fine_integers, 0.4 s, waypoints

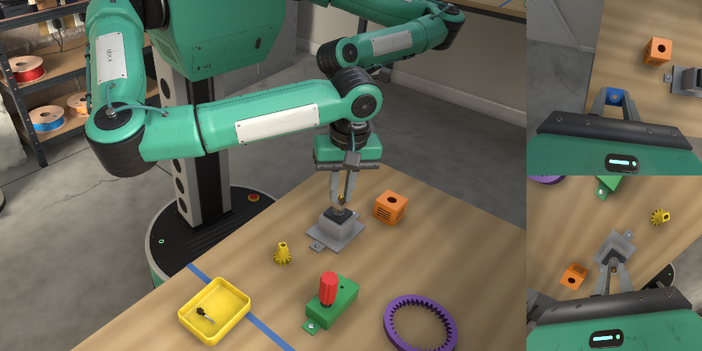R 614 -75 100, 0 0 -100, -55 -84 0, 17. L 506 117 77, 49 9 -86, 18 -98 0, 29. Base. Camera 1026 -559 630, -63 47 -62, 59 81 0
61398,-7487,10016,-30113,8929,-45,1676,50622,11716,7698,-29723,-2664,-8025,2884,0,0,0

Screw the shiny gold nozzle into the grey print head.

61406,-7462,10083,-31055,-4810,-93,1676,50608,11721,7705,-29720,-2663,-8027,1943,0,-1,-3
